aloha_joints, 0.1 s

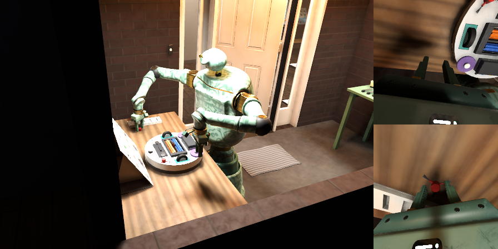R joints 102 70 -116 106 -119 77 -97, 444 -393 19, 0 0 -100, 93 37 0, 44. L joints 113 58 -100 120 130 -106 72, 440 254 179, 0 0 -100, -38 -93 0, 36. Torso joints 260. Base. Camera 1245 1179 1022, -54 -69 -49, -80 60 3
[1.981, 1.011, -1.744, 2.086, 2.264, -1.853, 1.262, 0.33, 1.782, 1.230, -2.033, 1.849, -2.072, 1.345, -1.685, 0.40, 0.260, 0.000, 0.000, 0.000]

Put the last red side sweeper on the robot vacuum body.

[1.981, 1.011, -1.744, 2.086, 2.264, -1.853, 1.262, 0.33, 1.783, 1.231, -2.035, 1.854, -2.085, 1.346, -1.676, 0.03, 0.260, 0.000, 0.000, 0.000]
